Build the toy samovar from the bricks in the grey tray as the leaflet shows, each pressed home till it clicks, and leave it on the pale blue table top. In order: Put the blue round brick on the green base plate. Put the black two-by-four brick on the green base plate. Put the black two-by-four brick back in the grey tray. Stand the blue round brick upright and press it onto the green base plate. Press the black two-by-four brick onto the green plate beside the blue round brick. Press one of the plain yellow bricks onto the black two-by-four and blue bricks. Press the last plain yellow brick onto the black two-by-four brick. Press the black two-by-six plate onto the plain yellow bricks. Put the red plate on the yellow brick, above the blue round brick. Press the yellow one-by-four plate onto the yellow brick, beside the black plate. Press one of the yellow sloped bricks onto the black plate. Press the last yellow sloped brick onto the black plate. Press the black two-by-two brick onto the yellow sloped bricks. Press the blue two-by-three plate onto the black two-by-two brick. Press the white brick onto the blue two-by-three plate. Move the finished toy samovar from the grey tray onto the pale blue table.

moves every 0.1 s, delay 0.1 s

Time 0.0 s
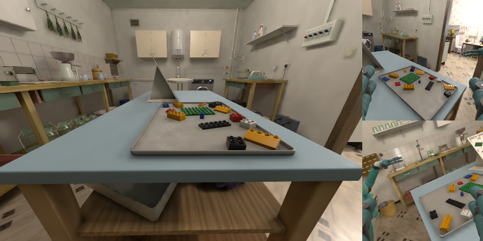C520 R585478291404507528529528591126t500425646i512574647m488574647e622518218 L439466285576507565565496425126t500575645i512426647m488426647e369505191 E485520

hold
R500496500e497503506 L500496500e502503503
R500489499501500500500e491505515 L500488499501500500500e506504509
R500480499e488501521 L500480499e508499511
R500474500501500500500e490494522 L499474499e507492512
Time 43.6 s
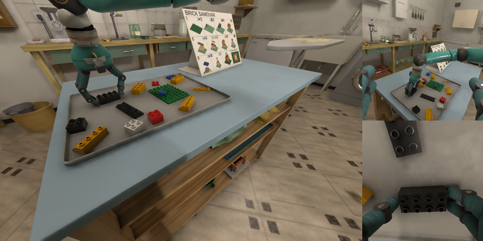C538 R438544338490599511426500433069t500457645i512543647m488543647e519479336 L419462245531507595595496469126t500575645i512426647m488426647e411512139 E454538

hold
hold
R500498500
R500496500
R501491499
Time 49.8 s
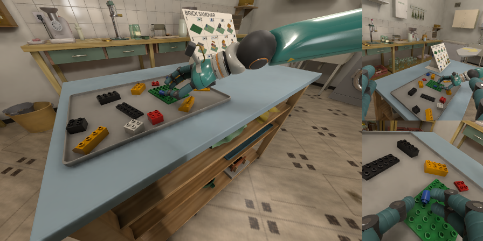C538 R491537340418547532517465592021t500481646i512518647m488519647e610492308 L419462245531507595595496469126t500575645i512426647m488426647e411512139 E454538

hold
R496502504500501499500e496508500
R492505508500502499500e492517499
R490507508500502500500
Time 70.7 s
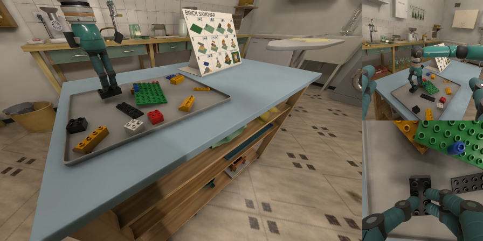C538 R443534339499600500568501427007t500487645i512512646m488512647e517474337 L419462245531507595595496469126t500575645i512426647m488426647e411512139 E454538

R550492513499501499500i500492497
R552496514t500511495m500491496
R552498514499501499500t500512494i500491496m500490496
R552498514t500513494i500490496
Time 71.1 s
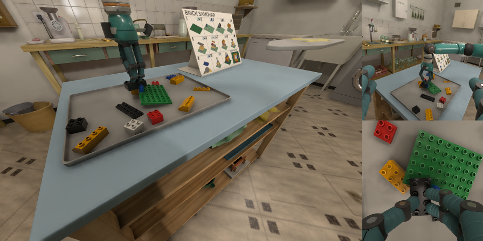C538 R464530345499600500567501426007t500487645i512512646m488512646e538471342 L419462245531507595595496469126t500575645i512426647m488426647e411512139 E454538

R551497514500501499500t500514493m500489495
R543500511t500515493i500489495
R530504508i500488495m500488495
R517505504t500516492m500487494
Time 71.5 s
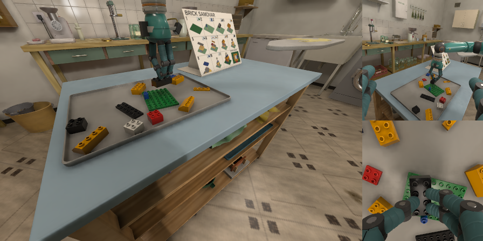C538 R484530350500600500566500425007t500487645i512512646m488512647e558466342 L419462245531507595595496469126t500575645i512426647m488426647e410512139 E454538

R506503502
Rt500518491i500486494m500486494
hold
R500500500t500519490i500485493m500485493
R499499497500502500500t500520490m500484493
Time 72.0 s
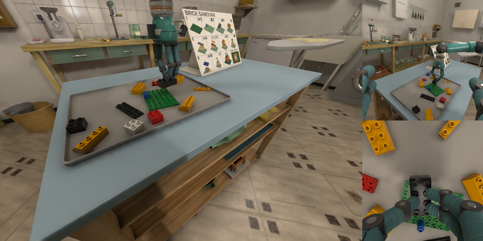C538 R487531351500600500566500425007t500487645i512512646m488512647e562466342 L419462245531507595595496469126t500575645i512426647m488426647e411512139 E454538

R495497493499506500500t500521489i500484492m500483492
R490496486499511500500
R487497480498516499500
R487499480498517499500
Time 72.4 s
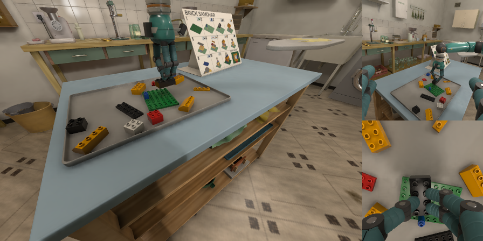C538 R485530347500600499559499419007t500487645i512512646m488512646e560466342 L419462245531507595595496469126t500575645i512426647m488426647e410512139 E454538

R489502484498513500500
R494504490499508500500
hold
hold
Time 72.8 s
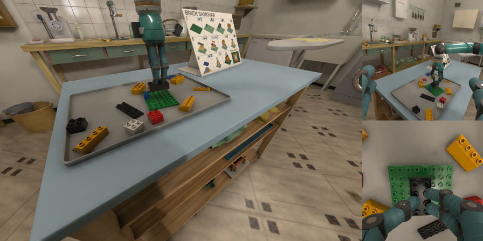C538 R480531340500600496542496410007t500487645i512512646m488512646e556468343 L419462245531507595595496469126t500575645i512426647m488426647e411512139 E454538

hold
R500505500500500501500
R500511500500500502500
R500513500
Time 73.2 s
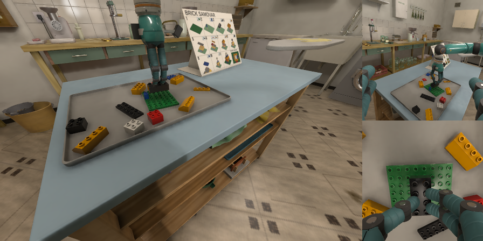C538 R480532340500600496542496409007t500487645i512512646m488512646e556469342 L419462245531507595595496469126t500575645i512426647m488426647e411512139 E454538

R500512500
R499509500
R499506500501500500500
R500503500
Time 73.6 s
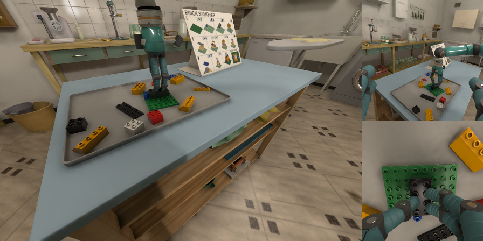C538 R480537340499600496542497409007t500487645i512512646m488512646e556471342 L419462245531507595595496469126t500575645i512426647m488426647e411512139 E454538

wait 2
R500501500
R500499500
R500500499
hold
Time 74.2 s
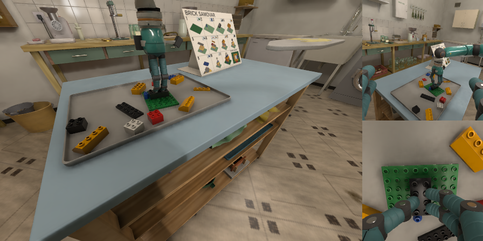C538 R480537340499600497542497409007t500487645i512512646m488511646e556471342 L419462245531507595595496469126t500575645i512426647m488426647e411512139 E454538

R500502499
R500502500
R500502500
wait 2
R500507500
R500512500
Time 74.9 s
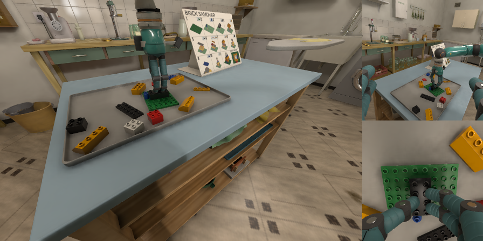C538 R480537340499600497542498409007t500487645i512512646m488511646e556471342 L419462245531507595595496469126t500575645i512426647m488426647e410512139 E454538

R501516500500500499500
R501518500
R501518500
R501517500
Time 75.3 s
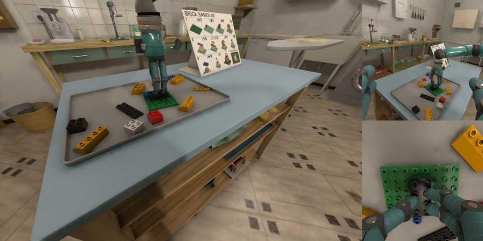C538 R479538341498600498542498409007t500487645i512512646m488512646e555472343 L419462245531507595595496469126t500575645i512426647m488426647e410512139 E454538

R501513500
R501509500
R501505500e499497501
R500501500e499496501
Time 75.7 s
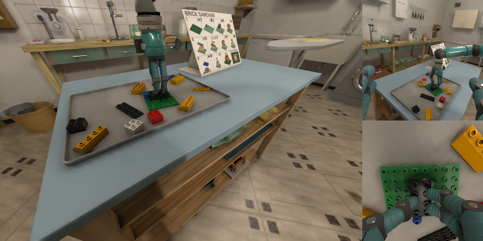C538 R480538340499600497542498409007t500487645i512512646m488512646e556472342 L419462245531507595595496469126t500575645i512426647m488426647e411512139 E454538

R500500500
hold
hold
hold
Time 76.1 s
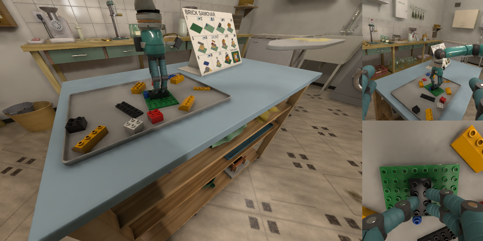C538 R480538340499600497542497409007t500487645i512512646m488512646e555470342 L419462245531507595595496469126t500575645i512426647m488426647e410512139 E454538

Rt500520490i500485494m500484494
Rt500509495i500495498m500495498
Rt500485500i500516501m500516501
R500500500t500474501i500529501m500529501
Rt500466501i500529501m500529501
Ri500523500m500523500
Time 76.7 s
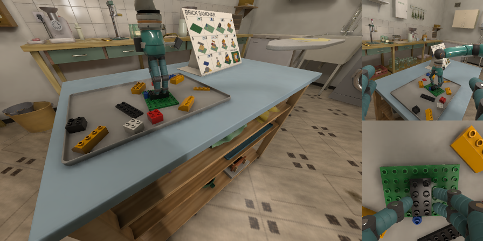C538 R480538340499600497542497409040t500472646i512528647m488528647e555470342 L419462245531507595595496469126t500575645i512426647m488426647e410512139 E454538

Rt500488499
Rt500496500
hold
hold
hold
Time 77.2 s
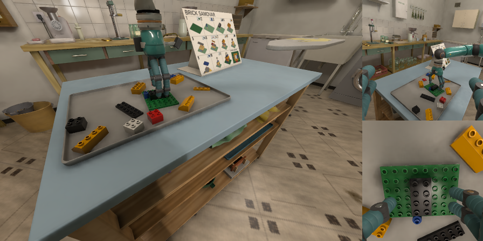C538 R480538340499600497542498409074t500454646i512545647m488545647e555470342 L419462245531507595595496469126t500575645i512426647m488426647e410512139 E454538

hold
R500500500
R500498500
R499496501
R497491503500502500500
R494488505500505500500
R487490509501510500500
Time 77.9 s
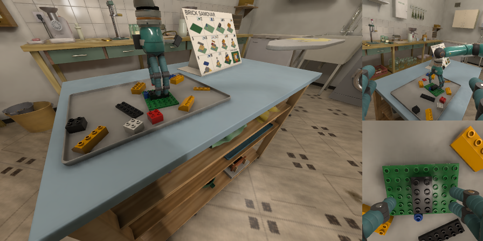C538 R479536341499600497541498409074t500454646i512545647m488545647e555470343 L419462245531507595595496469126t500575645i512426647m488426647e410512139 E454538

R482495513501513500500
R480499515501514500500
R479500516501515500500
R479500516501515499500
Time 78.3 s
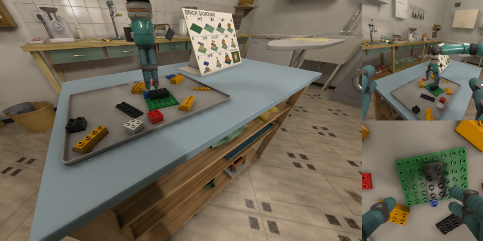C538 R472533346499600498525498403074t500454646i512545647m488545647e549470343 L419462245531507595595496469126t500575645i512426647m488426647e410512139 E454538

R480499516501515499500
R480500515501515500500
R480501515502514500500
R483504513502512500500
